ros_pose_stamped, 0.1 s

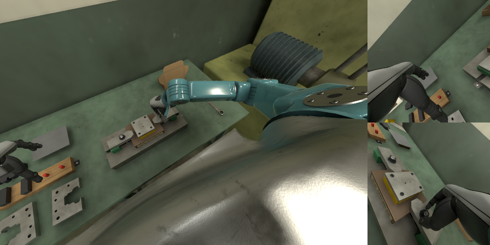R 430 -131 957, -1 -1 -100, 93 36 -1, 14, tips 15 26 124, 15 67 126, 7 43 70. L 424 294 1051, 0 0 -100, -100 0 0, 96, tips 15 12 123, 21 -106 124, 4 -106 125. Base. Head -34 59. Camera 96 -38 1441, 42 -28 -86, -55 -83 0
right_pose: {position: {x: 0.4299, y: -0.1311, z: 0.9569}, orientation: {x: -0.564, y: -0.826, z: 0.007, w: 0.000}}
right_gripper: {position: 0.0139}
right_thumb: {thumb_x: 0.0147, thumb_y: 0.0261, thumb_z: 0.1243}
right_index: {index_x: 0.0150, index_y: 0.0674, index_z: 0.1255}
right_middle: {middle_x: 0.0067, middle_y: 0.0428, middle_z: 0.0699}
left_pose: {position: {x: 0.4236, y: 0.2942, z: 1.0513}, orientation: {x: -0.707, y: 0.707, z: 0.000, w: 0.000}}
left_gripper: {position: 0.0960}
left_thumb: {thumb_x: 0.0151, thumb_y: 0.0120, thumb_z: 0.1231}
left_index: {index_x: 0.0212, index_y: -0.1057, index_z: 0.1242}
left_middle: {middle_x: 0.0041, middle_y: -0.1062, middle_z: 0.1253}
base: {forward: 0.0000, left: 0.0000, turn_left: 0.000}
head: {pan: -0.587, tilt: 1.036}

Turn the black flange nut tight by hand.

right_pose: {position: {x: 0.4298, y: -0.1310, z: 0.9578}, orientation: {x: -0.368, y: -0.930, z: 0.003, w: 0.003}}
right_gripper: {position: 0.0136}
right_thumb: {thumb_x: 0.0148, thumb_y: 0.0265, thumb_z: 0.1239}
right_index: {index_x: 0.0152, index_y: 0.0669, index_z: 0.1255}
right_middle: {middle_x: 0.0066, middle_y: 0.0425, middle_z: 0.0723}
left_pose: {position: {x: 0.4237, y: 0.2943, z: 1.0512}, orientation: {x: -0.707, y: 0.707, z: 0.000, w: 0.000}}
